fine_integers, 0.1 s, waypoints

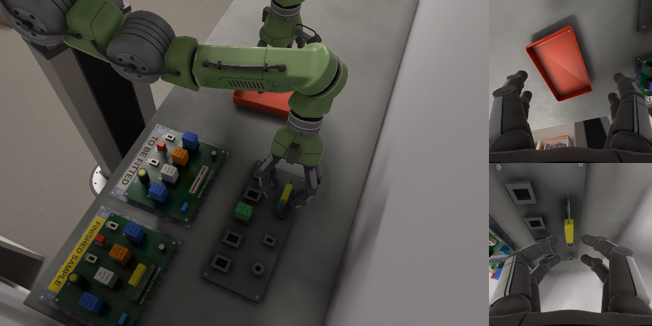R 632 -45 94, 19 -38 -90, 95 31 7, 34, tips 18 -25 146, 18 25 147, -18 25 146, -18 -25 146. L 422 181 127, 0 0 -100, 0 -100 0, 126, tips 18 74 147, 18 -74 147, -18 -74 147, -18 74 147. Base. Camera 760 -361 766, -30 40 -87, 75 66 4
63201,-4471,9392,16232,21982,-2745,3406,1792,-2519,14631,1842,2487,14652,-1842,2469,14646,-1842,-2483,14613,42170,18081,12717,31410,3,-33,12610,1843,7400,14657,1842,-7408,14653,-1842,-7408,14653,-1842,7408,14653,0,0,0

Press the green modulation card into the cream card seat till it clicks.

63190,-4401,8908,16231,21983,-2740,2648,1892,-2119,14631,1842,1987,14652,-1842,1969,14646,-1842,-2083,14613,42188,18100,12705,31417,2,-16,12610,1843,7400,14657,1842,-7408,14653,-1842,-7408,14653,-1842,7408,14653,8,-2,1
